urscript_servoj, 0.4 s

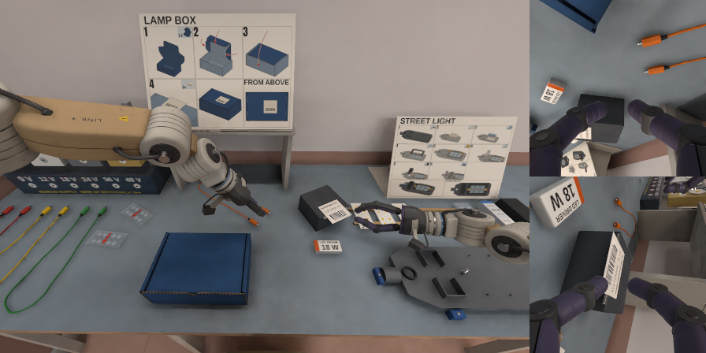R joints 68 65 -106 82 8 44 68, 463 -280 902, 39 87 -30, 18 25 95, 18, tips 0 -17 146, 0 17 147. L joints 106 15 -112 96 -43 1 30, 462 20 942, 25 -43 -87, 81 58 -6, 18, tips 0 17 146, 0 -18 147. Torso joints 491. Base. Head 0 41. Camera 107 -3 1368, 75 0 -66, 0 -100 0
servoj([1.1813, 1.1292, -1.8543, 1.4299, 0.1472, 0.7632, 1.1835]) # right
rq_move(219) # right
set_thumb([0.000, -0.017, 0.146]) # right
set_index([0.000, 0.017, 0.147]) # right
servoj([1.8446, 0.2683, -1.9482, 1.6693, -0.7463, 0.0155, 0.5180]) # left
rq_move(218) # left
set_thumb([0.000, 0.017, 0.146]) # left
set_index([0.000, -0.018, 0.147]) # left
set_torso([0.491])
set_base([0.000, 0.000, 0.0000])
set_head([0.0015, 0.7197])

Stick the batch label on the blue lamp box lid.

servoj([1.1257, 1.1059, -1.8125, 1.3488, 0.1901, 0.8369, 1.2460]) # right
servoj([1.8447, 0.2688, -1.9481, 1.6701, -0.7464, 0.0155, 0.5180]) # left
set_base([0.000, 0.000, -0.0001])
